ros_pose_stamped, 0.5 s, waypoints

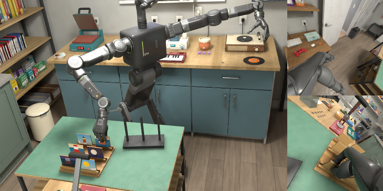R 337 -578 80, 0 0 -100, 61 -79 0, 2, tips 15 36 125, 24 52 126, 6 53 125, -9 40 61, -21 39 54. L 498 573 450, -2 -74 -67, -94 -21 25, 96, tips 15 12 123, 21 -106 124, 4 -106 125, -13 -107 122, -28 -104 102. Base. Camera 1719 -1150 1215, -73 46 -50, 58 81 -9
right_pose: {position: {x: 0.3366, y: -0.5783, z: 0.0801}, orientation: {x: 0.947, y: 0.322, z: -0.001, w: 0.001}}
right_gripper: {position: 0.0020}
right_thumb: {thumb_x: 0.0150, thumb_y: 0.0357, thumb_z: 0.1245}
right_index: {index_x: 0.0236, index_y: 0.0521, index_z: 0.1261}
right_middle: {middle_x: 0.0057, middle_y: 0.0533, middle_z: 0.1247}
right_ring: {ring_x: -0.0095, ring_y: 0.0399, ring_z: 0.0610}
right_little: {little_x: -0.0206, little_y: 0.0393, little_z: 0.0545}
left_pose: {position: {x: 0.4980, y: 0.5726, z: 0.4504}, orientation: {x: 0.744, y: -0.533, z: 0.228, w: 0.333}}
left_gripper: {position: 0.0960}
left_thumb: {thumb_x: 0.0150, thumb_y: 0.0120, thumb_z: 0.1231}
left_index: {index_x: 0.0211, index_y: -0.1056, index_z: 0.1242}
left_middle: {middle_x: 0.0040, middle_y: -0.1062, middle_z: 0.1253}
left_ring: {ring_x: -0.0126, ring_y: -0.1069, ring_z: 0.1215}
left_little: {little_x: -0.0281, little_y: -0.1044, little_z: 0.1022}
base: {forward: 0.0000, left: 0.0000, turn_left: 0.000}

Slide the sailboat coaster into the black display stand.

right_pose: {position: {x: 0.3369, y: -0.5790, z: 0.1169}, orientation: {x: 0.947, y: 0.323, z: -0.001, w: 0.001}}
right_gripper: {position: 0.0000}
right_thumb: {thumb_x: 0.0164, thumb_y: 0.0461, thumb_z: 0.1213}
right_index: {index_x: 0.0235, index_y: 0.0501, index_z: 0.1241}
right_middle: {middle_x: 0.0056, middle_y: 0.0514, middle_z: 0.1239}
right_ring: {ring_x: -0.0095, ring_y: 0.0408, ring_z: 0.0572}
right_little: {little_x: -0.0210, little_y: 0.0404, little_z: 0.0520}
left_pose: {position: {x: 0.4981, y: 0.5725, z: 0.4504}, orientation: {x: 0.744, y: -0.533, z: 0.228, w: 0.333}}
